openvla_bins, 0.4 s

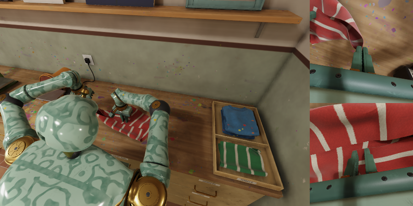R -195 113 942, 1 73 69, -95 -21 23, 15. L -396 4 888, 15 61 78, -98 0 19, 2. Base. Camera 738, -1 -73 -68

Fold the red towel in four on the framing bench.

128 128 128 128 127 127 23 128 128 128 128 128 128 0 128 128 128
